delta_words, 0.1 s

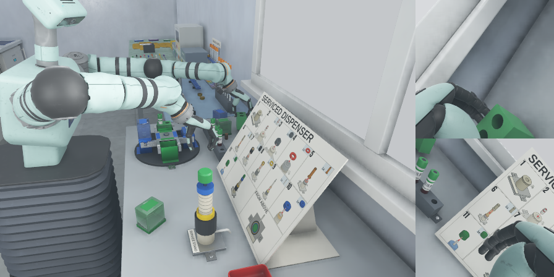R -22 410 756, 0 100 1, 97 0 23, 40, tips 13 13 104, 17 65 106, 4 66 105. L 143 466 1146, 0 100 0, -100 0 3, 34, tips 13 -15 105, 17 -61 105, 3 -61 105. Base. Camera 544, 0 45 89, 100 1 0

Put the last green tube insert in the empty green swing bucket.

R right 0 close 1t500500500i500501500m500500500 L left 6 up 43 near 5 cw 4 close 15t501482497i500511498m501507499 B500500500
